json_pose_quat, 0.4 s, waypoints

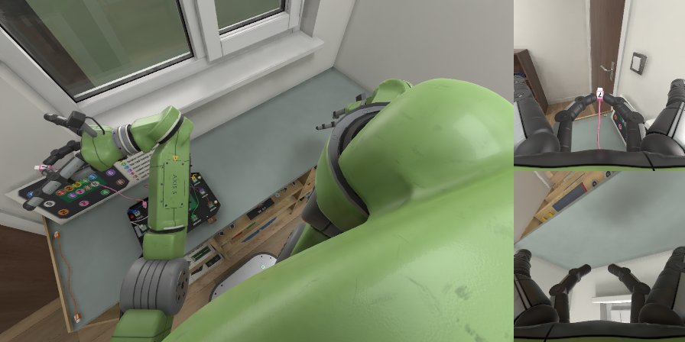R 323 -621 209, 44 -24 -87, 48 88 0, 126, tips 18 -98 131, 18 104 128, -18 21 146, -18 -22 147. L 508 167 441, 32 95 -4, 95 -32 0, 126, tips 18 102 129, 18 -104 128, -18 -11 146, -18 13 147. Base. Camera 85 -42 788, 39 -29 -87, -60 -80 0
{"right": {"position": [0.323, -0.621, 0.209], "rotation": [0.250, 0.241, 0.936, -0.064], "gripper": 0.126, "thumb": [0.018, -0.098, 0.131], "index": [0.018, 0.104, 0.128], "middle": [-0.018, 0.021, 0.146], "ring": [-0.018, -0.022, 0.147]}, "left": {"position": [0.508, 0.167, 0.441], "rotation": [0.403, -0.586, -0.418, -0.565], "gripper": 0.126, "thumb": [0.018, 0.102, 0.129], "index": [0.018, -0.104, 0.128], "middle": [-0.018, -0.011, 0.146], "ring": [-0.018, 0.013, 0.147]}, "base": [0.000, 0.000, 0.000]}

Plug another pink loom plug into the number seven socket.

{"right": {"middle": [-0.018, 0.021, 0.147]}, "left": {"position": [0.515, 0.252, 0.427], "rotation": [0.404, -0.586, -0.418, -0.565], "middle": [-0.017, -0.004, 0.143], "ring": [-0.020, 0.007, 0.144]}}
